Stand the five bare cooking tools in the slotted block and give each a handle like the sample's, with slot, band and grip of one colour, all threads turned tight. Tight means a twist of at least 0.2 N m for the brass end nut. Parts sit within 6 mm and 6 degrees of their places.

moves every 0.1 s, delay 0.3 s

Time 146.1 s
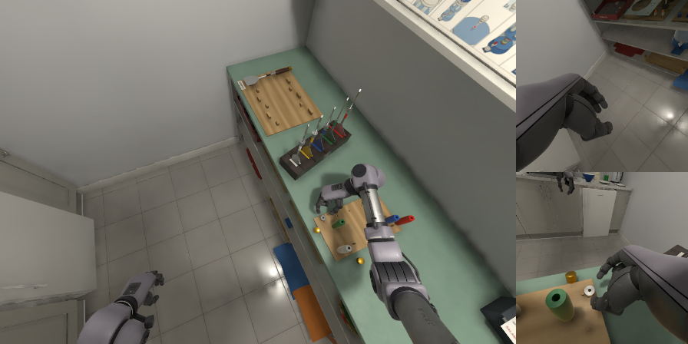C564 R569702301495590456403505522021t514521624i523571626m505544574r489540566l473538559e586644242 L416695233503598479507479402026t515474624i522432626m505432626r489460566l473462559e414623140

R500507496t500503500i500495500
R500503499t499503500i499495500
Ri499494500
Rt500503501i500494500
Rt500499500i500498499
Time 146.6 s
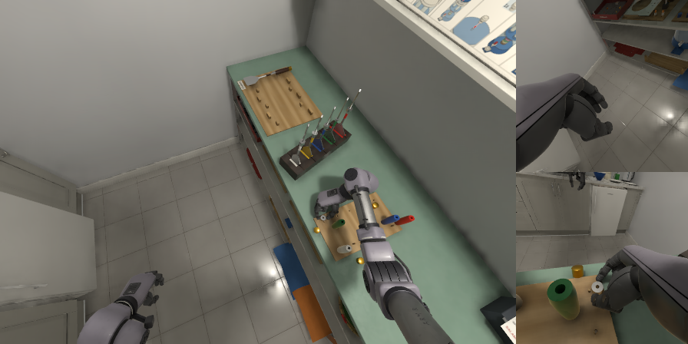C564 R568708298498590456401506516012t515527624i522564626m505544574r489540566l473538559e582645242 L416695233503598479507479402026t515474624i522432626m505432626r489460566l473462559e414623140

Rt501505499i500495498m500500499r500500499l500500499
Rt501510497i499491496m500500497r500500497l500500497
Rt501513497i499490497
Rt501511497m500500497r500500497
Rt502511497i499489496m500500497r500500497l500500498
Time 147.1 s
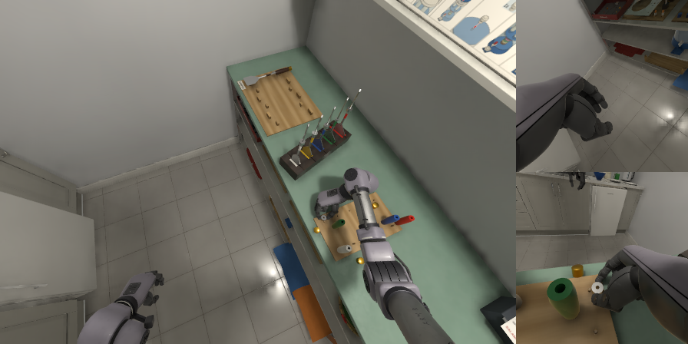C564 R568708298498590456402506516010t515527624i522560625m505544574r489540566l473538559e582645242 L416695233503598479507479402026t515474624i522432626m505432626r489460566l473462559e414623140

Rm500500497l500500498
R500499500m500500497r500500497l500500498
R500493500m500500497r500500497l500500498
R500486501
R501476504500503500500t503511497m500500497r500501497l500501498
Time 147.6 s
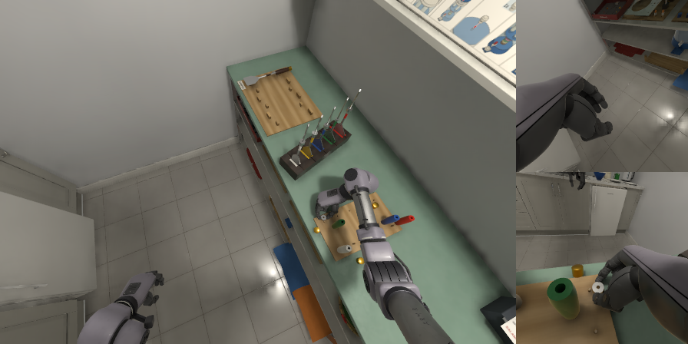C564 R568708298498590456402506516008t514529624i522560625m505544569r489540561l473538555e582645242 L416695233503598479507479402026t515474624i522432626m505432626r489460566l473462559e414623140

R503467510500507500500
R507463522500516501500m500500497l500501498
R510464534500525501500m500501498r500501499
R512465541500530500500
R512465544500533500500r500502499l500501499
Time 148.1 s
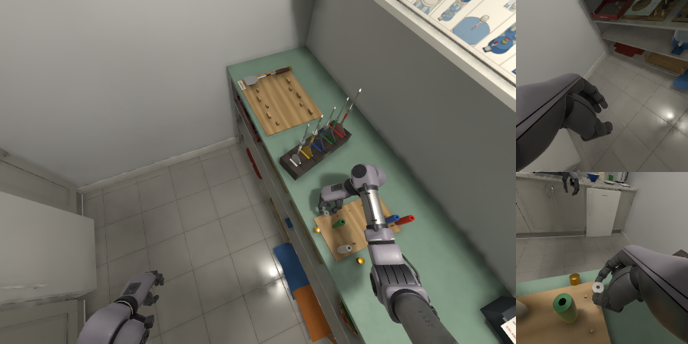C565 R569696301495590457403506523008t514529624i522560625m505544565r488541557l473539553e586644240 L416695233503598479507479402026t515474624i522432626m505432626r489460566l473462559e414623140

R512465545500534501500
R512465544500533501500
R512464544501533500500
R512466543501533500500
R511466543501533500500
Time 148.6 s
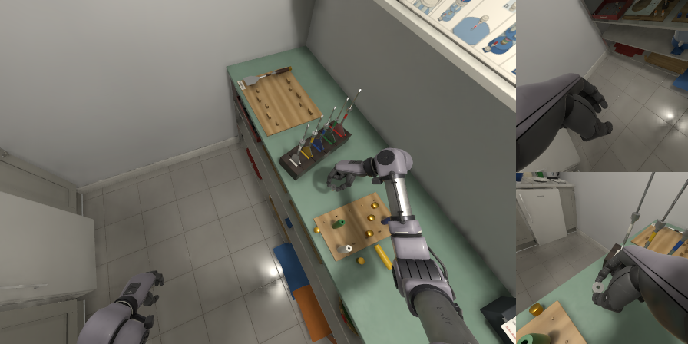C564 R574677324472590465431506572008t514529624i522560625m505545563r488543556l472540551e597638244 L416695233503598479507479402026t515474624i522432626m505432626r489460566l473462559e413623140

R512464545501534500500
R511464544501533500500
R511465545500534500500
R510466544500534499500
R509465543500533499500
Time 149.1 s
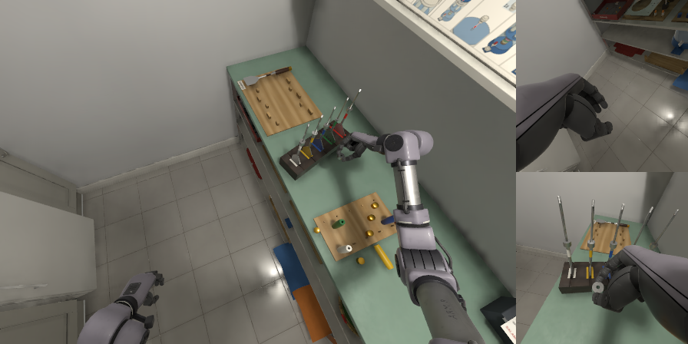C564 R580659347458590487483506598008t514529624i522560625m505545563r488543556l472540551e599634250 L416695233503598479507479402026t515474624i522432626m505432626r489460566l473462559e414623140

R509465543500533499500
R510465544500533499500
R508467542500532499500
R507468540500531499500
R505476530500523498500
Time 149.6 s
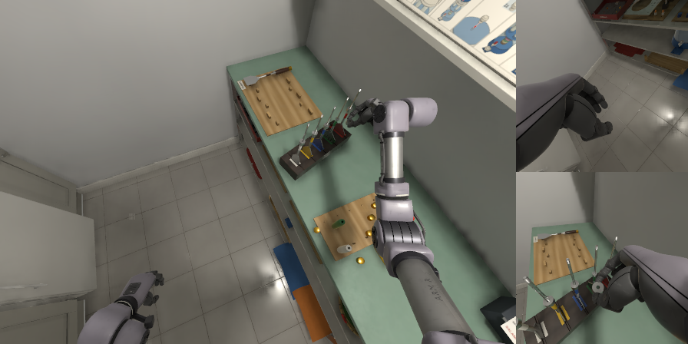C565 R585640371457589513541507591008t514529624i522560625m505545563r488543556l472540551e585628266 L416695233503598479507479402026t515474624i522432626m505432626r489460566l473462559e414623140

R503484519501514498500
R501493509500507498500
R500498503500503499500t502510498i499491498
Rt502506499i499495499
Rt502505499i499496499m500500502r500499502l500500501
